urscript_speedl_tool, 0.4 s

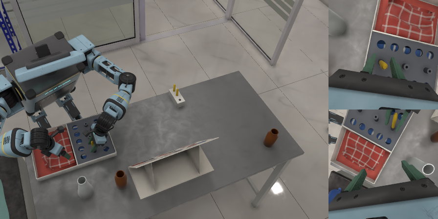R -451 1317 759, 12 96 24, 90 0 -44, 100. L -327 1425 862, -44 88 -17, -38 -1 93, 40. Base. Camera 2361, 3 79 62, 100 -4 0

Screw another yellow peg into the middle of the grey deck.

speedl(in_tool([0.000, 0.000, 0.000, 0.00, 0.00, 0.00]), a=5) # right
rq_move(24) # right
speedl(in_tool([0.012, 0.013, -0.148, 0.02, 0.00, -0.04]), a=5) # left
rq_move(186) # left
set_base([0.000, 0.000, 0.000])
